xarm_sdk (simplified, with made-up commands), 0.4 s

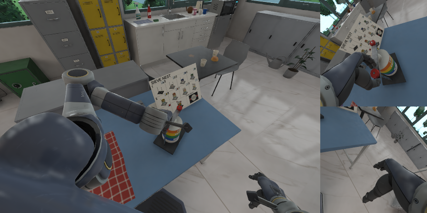R 353 -267 902, 0 1 -100, 100 0 0, 96, tips 15 -12 123, 21 102 125, 4 107 125, -12 107 122, -28 105 102. L 377 166 1023, 0 -1 -100, -97 -23 0, 42, tips 15 -18 124, 24 -75 125, 6 -75 125, -10 -40 66, -21 -39 60. Base. Head 30 48. Camera 101 40 1511, 58 33 -75, 50 -87 0
right.set_servo_cartesian([352.9, -266.7, 902.1, 180.0, -0.3, 90.2])
right.set_gripper_position(850)
right.move_thumb(15.1, -11.9, 123.1)
right.move_index(20.6, 101.6, 125.5)
right.move_middle(4.2, 106.7, 124.9)
right.move_ring(-12.4, 107.0, 121.7)
right.move_little(-28.2, 104.8, 101.9)
left.set_servo_cartesian([377.3, 165.6, 1022.8, -179.9, -0.8, -76.7])
left.set_gripper_position(373)
left.move_thumb(15.1, -18.1, 124.3)
left.move_index(23.7, -75.4, 125.5)
left.move_middle(6.1, -75.1, 125.3)
left.move_ring(-9.8, -39.9, 65.9)
left.move_little(-21.0, -38.7, 59.8)
base.move(0.0, 0.0, 0.0)
head.move(29.9, 48.1)

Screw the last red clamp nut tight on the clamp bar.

right.set_servo_cartesian([352.7, -267.1, 901.9, 180.0, -0.4, 90.2])
right.move_thumb(15.0, -12.0, 123.4)
right.move_index(20.9, 105.7, 123.4)
right.move_ring(-12.5, 107.2, 122.1)
right.move_little(-28.2, 104.9, 101.2)
left.set_servo_cartesian([378.3, 166.8, 1021.6, -180.2, -0.2, -35.5])
left.move_thumb(15.2, -18.1, 124.3)
left.move_index(23.3, -75.8, 125.4)
left.move_middle(6.0, -75.5, 125.3)
left.move_ring(-9.8, -39.8, 65.9)
left.move_little(-20.7, -38.7, 59.8)
base.move(0.0, -0.2, 0.0)
